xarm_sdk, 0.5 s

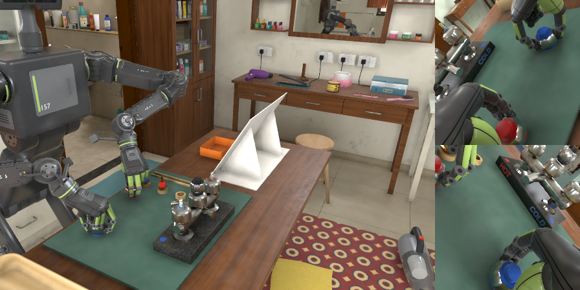R 405 -167 26, 0 1 -100, 85 52 1, 33, tips 15 22 124, 24 70 125, 6 70 125, -10 43 56, -22 42 51. L 368 24 43, -1 0 -100, -85 53 1, 33, tips 15 -21 124, 24 -69 126, 6 -69 125, -10 -43 56, -22 -42 51. Base. Camera 1076 -746 652, -42 82 -40, 88 47 3
right.set_servo_cartesian([405.1, -166.9, 26.5, 179.4, -0.4, 121.5])
right.set_gripper_position(296)
right.move_thumb(14.9, 21.6, 124.2)
right.move_index(23.8, 70.3, 125.2)
right.move_middle(6.4, 69.7, 125.2)
right.move_ring(-10.5, 42.6, 56.0)
right.move_little(-22.0, 41.7, 50.9)
left.set_servo_cartesian([368.3, 24.1, 42.6, 179.6, -0.2, -122.2])
left.set_gripper_position(295)
left.move_thumb(15.1, -20.7, 124.4)
left.move_index(24.2, -69.0, 125.6)
left.move_middle(5.9, -69.1, 125.3)
left.move_ring(-10.0, -43.2, 55.8)
left.move_little(-21.7, -41.6, 51.0)
base.move(0.0, 0.0, 0.0)

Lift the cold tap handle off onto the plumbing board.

right.set_servo_cartesian([404.9, -166.7, 25.4, 179.6, -0.3, 121.5])
right.set_gripper_position(164)
right.move_thumb(17.0, 43.7, 118.2)
right.move_index(22.4, 59.3, 122.7)
right.move_middle(6.2, 59.4, 121.8)
right.move_ring(-10.7, 42.8, 55.8)
right.move_little(-21.5, 41.7, 50.8)
left.set_servo_cartesian([368.6, 24.7, 33.8, 179.5, -0.4, -122.2])
left.set_gripper_position(161)
left.move_thumb(16.1, -37.1, 120.8)
left.move_index(22.8, -60.3, 123.7)
left.move_middle(5.8, -60.3, 122.4)
left.move_ring(-10.2, -43.5, 55.6)
left.move_little(-21.2, -40.9, 51.3)
base.move(-0.1, 0.0, 0.0)
